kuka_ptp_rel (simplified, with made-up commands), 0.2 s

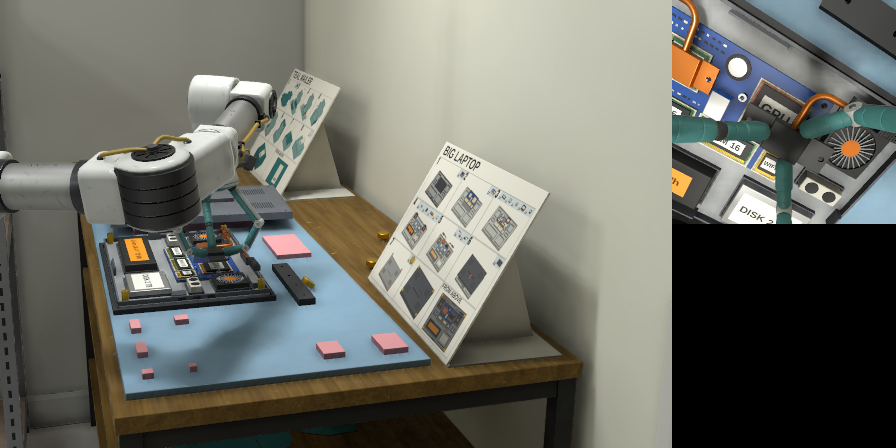R joints 108 39 -81 99 -84 97 -27, 559 -79 40, -1 6 -100, -2 -100 -6, 30, tips 0 -20 167, 19 11 168, -19 11 167. Torso joints 162. Base. Camera 255 -1649 553, 31 91 -27, 95 -32 1

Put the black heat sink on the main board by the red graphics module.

PTP_REL {A1 0.61, A2 -1.08, A3 -0.67, A4 -0.78, A5 0.27, A6 -0.42, A7 0.32}
GRIP(15.0)
SET_index({index_x -0.8, index_y 0.0, index_z -0.9})
SET_middle({middle_x 1.1, middle_y 0.3, middle_z 0.6})
